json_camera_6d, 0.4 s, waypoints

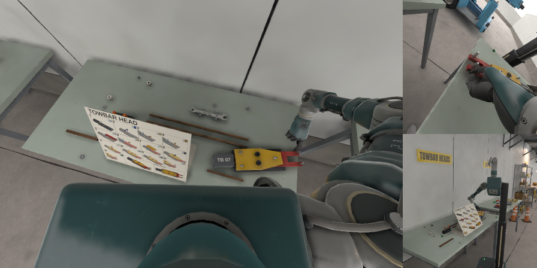R 465 21 745, 0 37 93, -22 90 -36, 0, tips 33 78 95, 29 111 121, 5 40 64, -10 37 59, -22 38 54. Base. Head 1 69. Camera 731, 0 -36 -93
{"arm": {"position": [0.465, 0.021, 0.745], "rotation": [0.975, 0.207, -0.086, -0.224, 0.904, -0.363], "gripper": 0.000, "thumb": [0.033, 0.078, 0.095], "index": [0.029, 0.111, 0.121], "middle": [0.005, 0.040, 0.064], "ring": [-0.010, 0.037, 0.059], "little": [-0.022, 0.038, 0.054]}, "base": [0.000, 0.000, 0.000], "head": [0.023, 1.200]}

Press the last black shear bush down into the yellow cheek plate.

{"arm": {"position": [0.464, 0.005, 0.739], "rotation": [0.974, 0.209, -0.087, -0.227, 0.903, -0.365], "gripper": 0.000, "thumb": [0.033, 0.079, 0.095], "index": [0.029, 0.113, 0.120], "middle": [0.005, 0.040, 0.064], "ring": [-0.010, 0.038, 0.059], "little": [-0.022, 0.038, 0.054]}, "base": [0.000, 0.000, 0.000], "head": [0.021, 1.199]}
